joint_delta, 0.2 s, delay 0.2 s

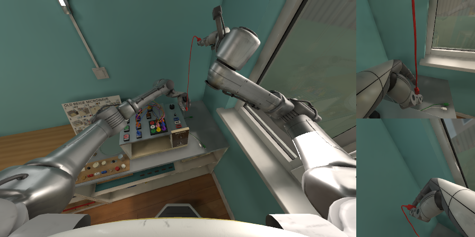R joints 60 40 -40 129 7 -95 131, 679 -100 1480, 72 58 -39, 67 -72 16, 0, tips 17 40 134, 17 63 135, 7 48 69, -11 47 60. L joints 60 19 -49 62 86 -56 3, 727 -59 1069, -38 -37 -85, -72 69 2, 16, tips 15 -28 134, 16 -74 135, 7 -47 80, -11 -43 71. Torso joints 940. Base. Head 0 49. Camera 137 -2 1636, 66 0 -75, 0 -100 0

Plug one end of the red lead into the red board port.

R500500500499499501500500t501507498i501492497m500500499r500500500 L498500498506496502507501t500501500i500499500m500500499r500500500 B500500500 E499500
